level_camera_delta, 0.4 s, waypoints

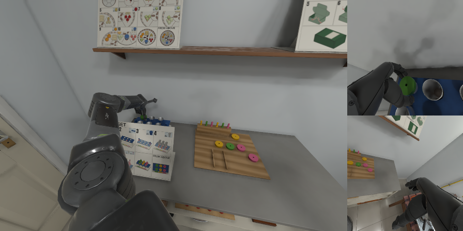R 428 77 -40, 0 100 0, 77 0 64, 96, tips 15 -12 123, 21 106 124, 4 106 125, -13 107 122, -28 104 102. L -244 554 764, 0 100 0, 42 0 -91, 59, tips 15 -10 125, 24 -84 125, 6 -84 126, -10 -42 60, -21 -39 54. Base. Head 50 35. Camera 664, 0 58 81, 100 0 0

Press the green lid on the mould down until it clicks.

R500500500500500500500 L500489500500500500501t500500500i500499500m501500500r500501505l500500504 B500500500
